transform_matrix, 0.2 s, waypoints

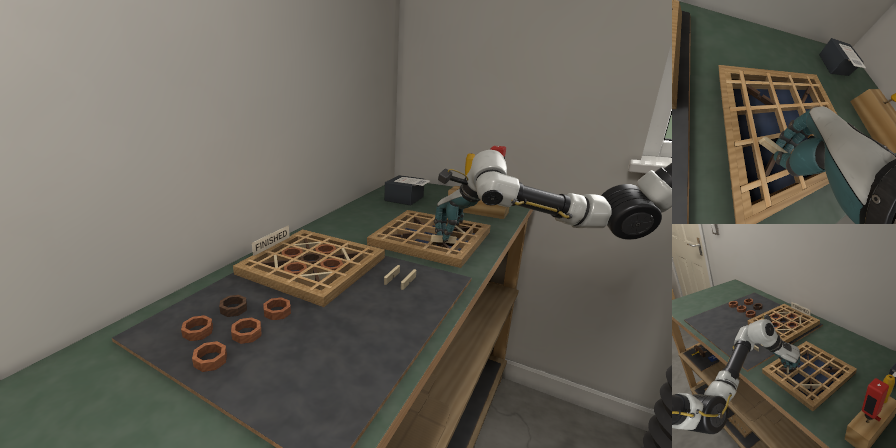R 544 -439 46, 14 12 -98, 28 -96 -7, 2, tips 15 40 124, 21 57 124, 3 56 127, -10 40 66, -21 39 59. Base. Camera 830 540 469, 0 -93 -36, -100 1 -2
matrix: 0.951 0.276 0.138 0.544 0.261 -0.958 0.116 -0.439 0.165 -0.075 -0.984 0.046; gripper: 0.002; thumb: 0.015 0.040 0.124; index: 0.021 0.057 0.124; middle: 0.003 0.056 0.127; ring: -0.010 0.040 0.066; little: -0.021 0.039 0.059
base: 0.000 0.000 0.000

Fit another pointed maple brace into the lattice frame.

matrix: 0.956 0.273 0.108 0.541 0.262 -0.959 0.109 -0.441 0.133 -0.076 -0.988 0.044; gripper: 0.000; thumb: 0.016 0.056 0.118; index: 0.021 0.050 0.122; middle: 0.004 0.050 0.124; little: -0.021 0.040 0.059
base: 0.000 -0.001 0.000
